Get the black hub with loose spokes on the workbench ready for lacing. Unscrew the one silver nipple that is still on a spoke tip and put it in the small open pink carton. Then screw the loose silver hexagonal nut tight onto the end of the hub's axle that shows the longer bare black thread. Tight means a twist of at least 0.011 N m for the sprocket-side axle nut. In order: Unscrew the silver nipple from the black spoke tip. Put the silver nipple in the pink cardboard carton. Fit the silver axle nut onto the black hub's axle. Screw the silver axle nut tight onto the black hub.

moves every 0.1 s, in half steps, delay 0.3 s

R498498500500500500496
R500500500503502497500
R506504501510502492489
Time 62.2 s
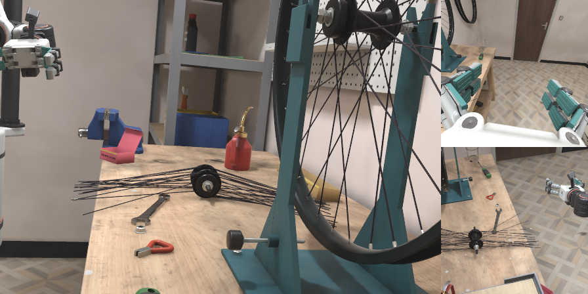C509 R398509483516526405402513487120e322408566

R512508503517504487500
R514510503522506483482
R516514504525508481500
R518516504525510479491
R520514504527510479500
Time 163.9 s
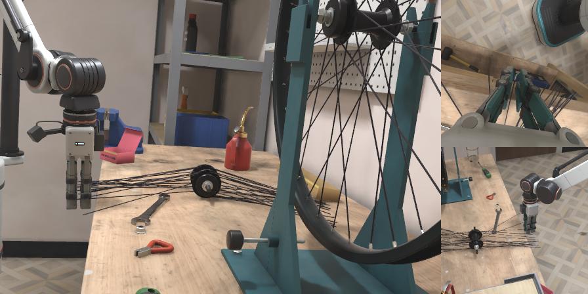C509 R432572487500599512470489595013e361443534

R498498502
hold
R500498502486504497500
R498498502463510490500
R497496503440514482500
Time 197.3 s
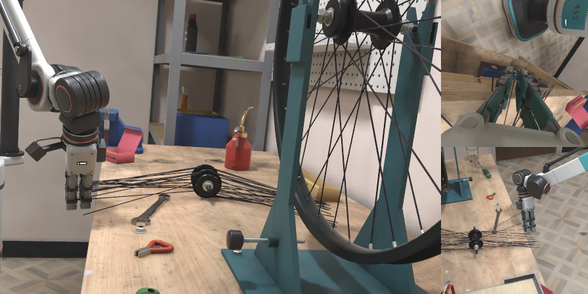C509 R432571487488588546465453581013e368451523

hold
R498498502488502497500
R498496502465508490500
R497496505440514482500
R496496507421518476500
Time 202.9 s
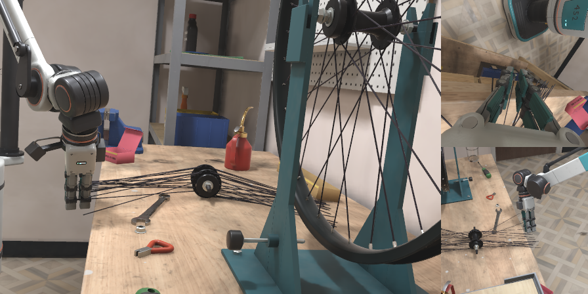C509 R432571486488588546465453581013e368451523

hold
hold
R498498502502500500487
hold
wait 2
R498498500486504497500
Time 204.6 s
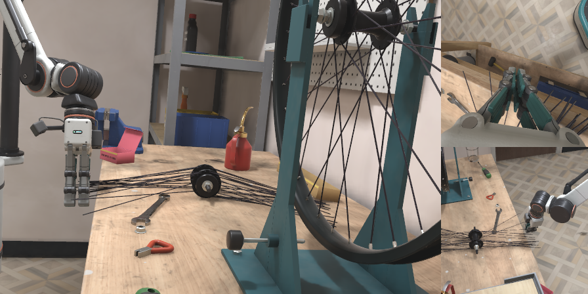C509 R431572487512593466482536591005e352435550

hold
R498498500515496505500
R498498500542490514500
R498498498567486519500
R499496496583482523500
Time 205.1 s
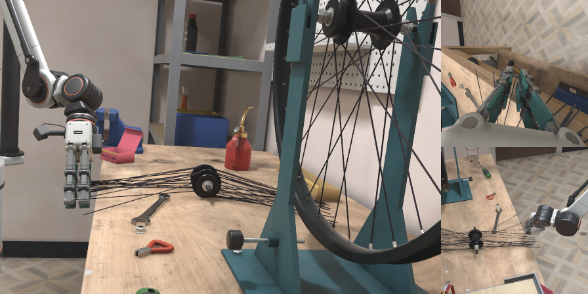C509 R431572487516581443489558580013e355436552

R501496494589480524500
R501498494589480524500
R501498496575482521500
R498496498556488517500
R496496501535492510487
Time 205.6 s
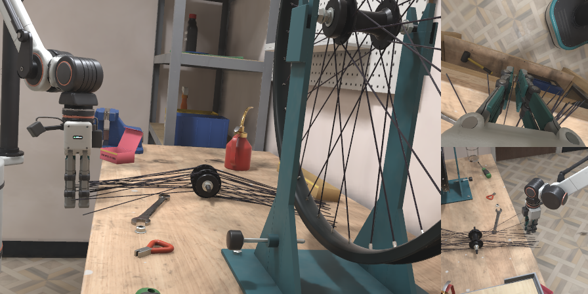C509 R431572487502600504471497596013e357439540

R498498502
hold
hold
hold
hold
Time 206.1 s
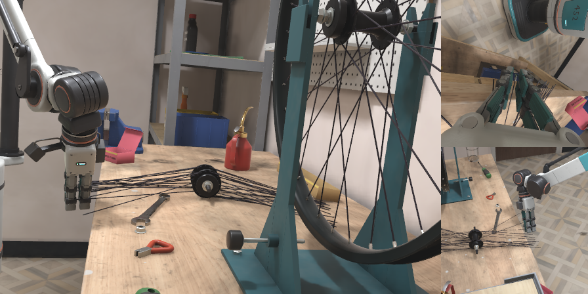C509 R432572486488588546465453581011e368451523

R498498502488504497500
R498496502465508490500
R497496505440514482500
R496496507421518476500
R497498505410520473500
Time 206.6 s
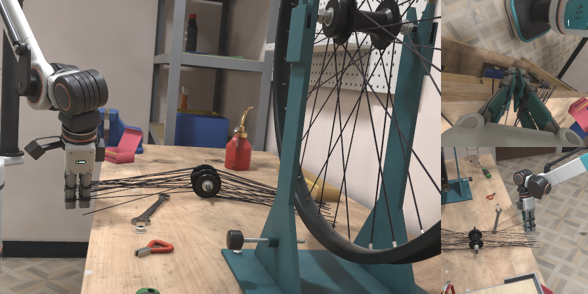C509 R432572486489589543466455583005e368450524

R497498503408520473500
R497496503419516476500
R497498503439512480500
R500498502462508487510
R500496502485502495507
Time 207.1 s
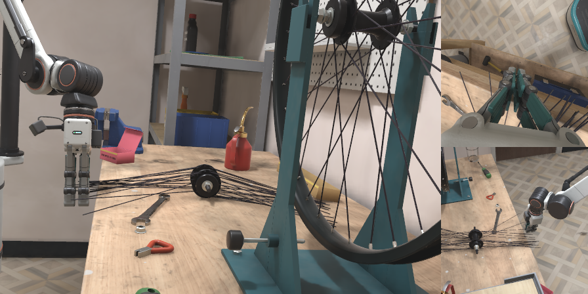C509 R431572487512593465482536591005e352436548

R498496502496500499500
hold
R496498499
hold
R498498498515496505500
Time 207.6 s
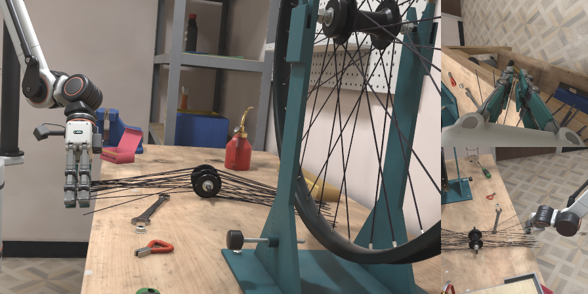C509 R431572488516581443489559580013e355436552

R498498498544492514500
R498498498567486519500
R501496496581482522500
R501496496589480524500
R501498496589480524500
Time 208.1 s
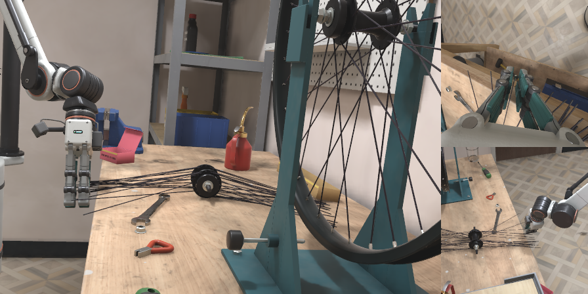C509 R431572487512592463482538591013e352436550

R499498496577482522500
R498496498556488517500
R498496500535492510487
hold
hold
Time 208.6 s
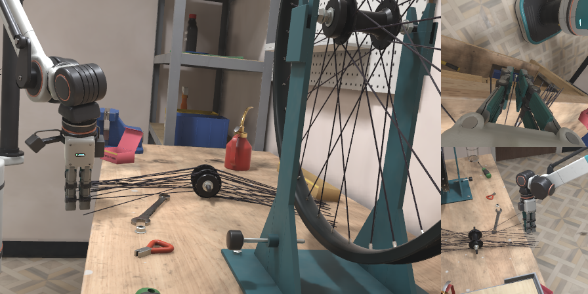C509 R432572486491592537466462586013e364446529

hold
hold
hold
R498498502486504497500
R498498502463508490500
R497496505440514482500
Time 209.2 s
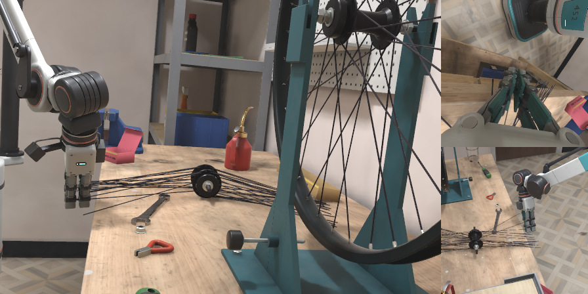C509 R432572486487588546465452581005e369451523

R496496507423518477500
R497498505412518474500
R497498503408520473500
R497496503419518476500
R497498503439512480500
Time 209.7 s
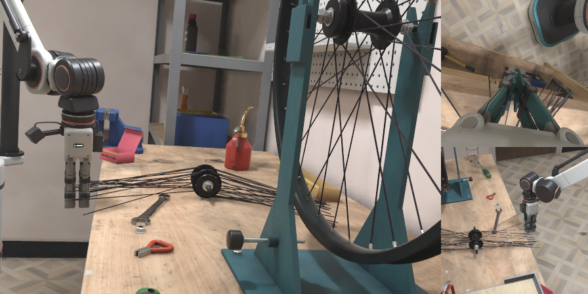C509 R431572487501600508471493595005e357440539

R500498502462506487510
R498496502483502494507
hold
hold
R498498500515498505500
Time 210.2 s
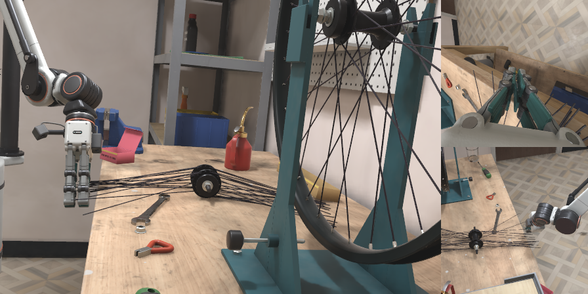C509 R431572487516582445489557581005e355436551

R498498498544492514500
R499498496567486519500
R499498496581482522500
R501496496589480524500
R501496496589480524500
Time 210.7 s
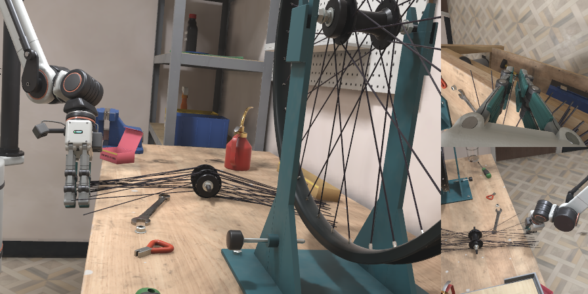C509 R431572488513589457484545588013e352435551

R501498496577482522500
R498498498556486517500
R498496500535492510500
R498496502
R498498502
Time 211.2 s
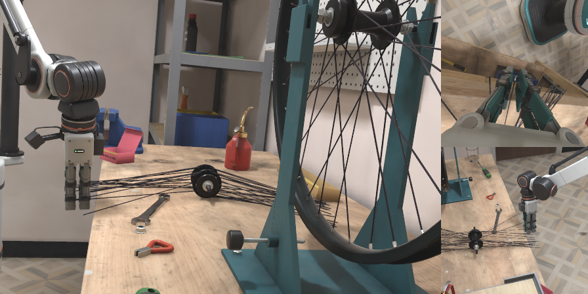C509 R432572487495596527468473591013e364446529

R498498502500500500500
hold
R500498500500500500487
hold
hold
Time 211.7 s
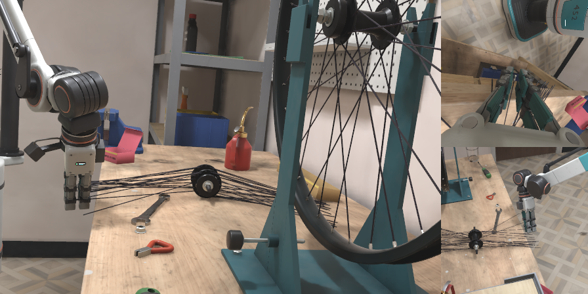C509 R431572486488588546465452581013e368451523

hold
hold
hold
R498498502486504497500
R500498502463508490500
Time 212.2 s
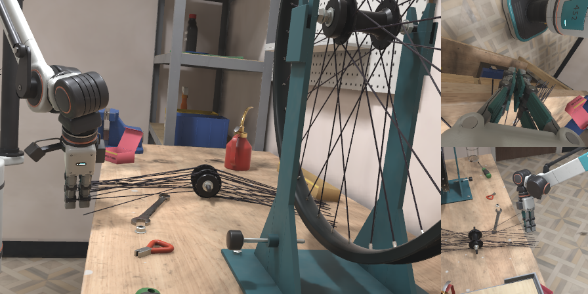C509 R432572486487588546465452581005e369451523

R499496504440512482500
R497496505421516476500
R497498505412520474500
R497498505408520473500
R497498503420516474500
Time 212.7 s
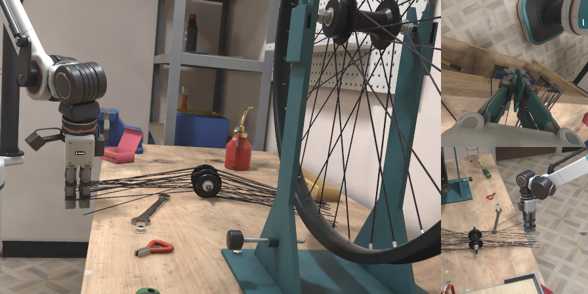C509 R432572486494595530467470590005e362443533

R497496503439512480500
R498496502462508487510
R500498502483504494507
hold
hold
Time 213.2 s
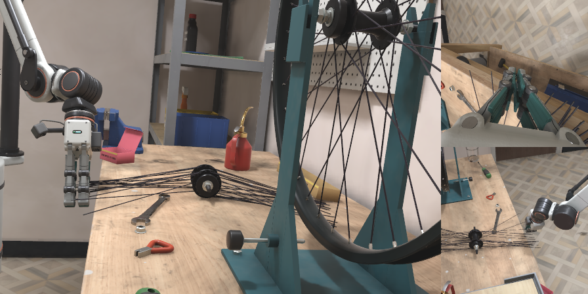C509 R431572487514587454485548586005e353436551

R496496499
hold
R498498500515496505500
R500500498544490514500
R501498496567486519500
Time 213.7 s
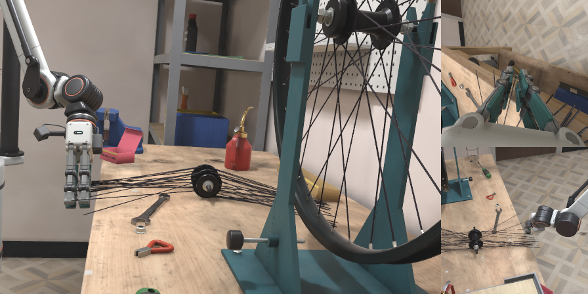C509 R431572487516580443490559580013e355436552

R499496496581482522500
R501496496589480524500
R501496496589480524500
R501498496577482522500
R498498498556486515500
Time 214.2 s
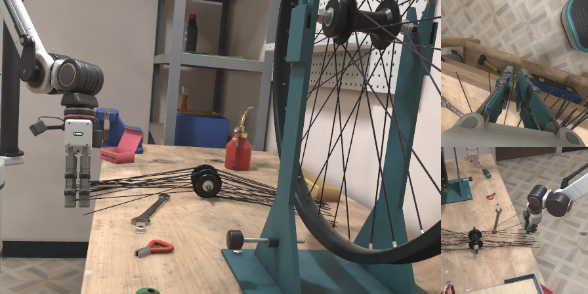C509 R431572487507599486476515596013e354437545

R498498500533492509487
R498496502513498505500
hold
R498498502
R498498502489502495500
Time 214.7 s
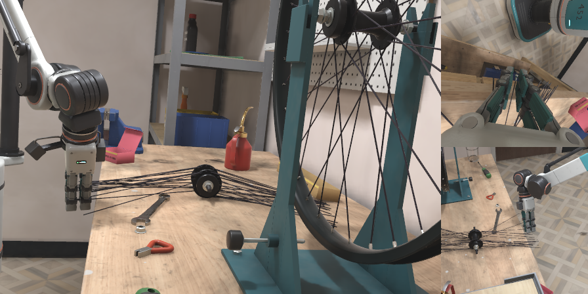C509 R432572486488589545465454582013e368450524

R498498502465508490500
R497496503440514482500
R497496505421516476500
R497496505412520474500
R497498505408520473500
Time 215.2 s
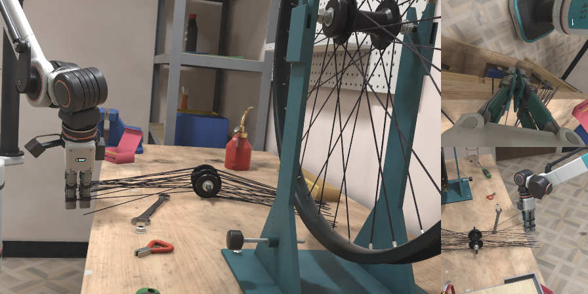C509 R432572486492593536467464587005e365447528

R497498503417516475500
R499496504437512480500
R500496502462508487510
R500496500485504495507
hold
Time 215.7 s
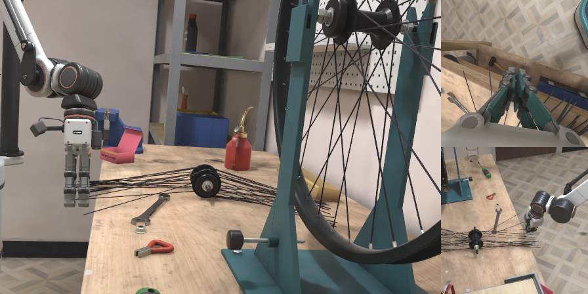C509 R431572487513590459483543589005e352435550

hold
R496498499515496505500
R498500500542490514500
R498498498567486519500
R499496496583482523500
